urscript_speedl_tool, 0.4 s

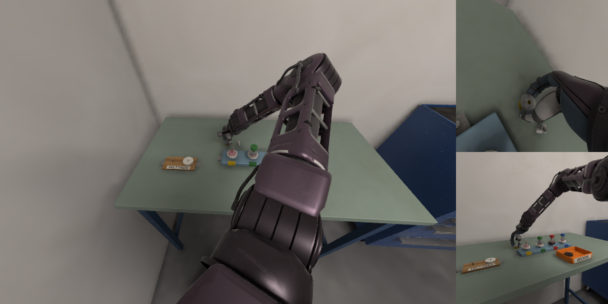R -2 496 552, 0 100 0, -35 0 94, 35, tips 13 16 105, 20 63 106, 5 63 105, -8 34 56, -17 33 50. Base. Head -61 46. Camera 1369, 0 72 69, 100 0 0

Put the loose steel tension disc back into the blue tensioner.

speedl(in_tool([0.000, 0.000, 0.000, 0.00, 0.00, 0.00]), a=5)
rq_move(209)
set_thumb([0.000, 0.010, -0.003])
set_index([-0.001, -0.008, 0.000])
set_middle([0.000, -0.003, -0.002])
set_ring([0.000, 0.000, 0.000])
set_little([0.000, 0.000, 0.000])
set_base([0.000, 0.000, 0.000])
set_head([0.00, 0.00])
